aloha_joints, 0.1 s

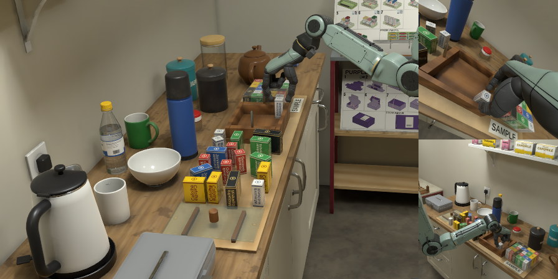R joints 41 8 106 17 -79 -25, 523 -291 97, 2 -1 -100, 97 -25 2, 22, tips 20 27 149, 20 85 150, 8 52 87, -14 49 77. Torso joints 786. Camera 599 1454 776, 9 -90 -42, -99 -5 -9
[0.724, 0.131, 1.850, 0.289, -1.374, -0.440, 0.19, 0.020, 0.027, 0.149, 0.020, 0.085, 0.150, 0.008, 0.052, 0.087, -0.014, 0.049, 0.077, 0.786]

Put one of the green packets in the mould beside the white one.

[0.707, 0.140, 1.884, 0.277, -1.409, -0.414, 0.18, 0.019, 0.029, 0.149, 0.020, 0.083, 0.150, 0.008, 0.052, 0.089, -0.014, 0.048, 0.079, 0.786]
